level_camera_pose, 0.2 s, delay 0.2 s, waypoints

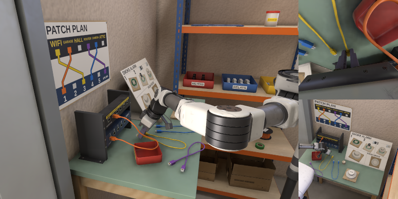R -33 475 783, -41 89 19, -41 0 -91, 12. Camera 1407, 0 37 93, 100 0 0
R492619446459589519459500409012

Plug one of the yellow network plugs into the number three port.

R489599443459589519459500409000
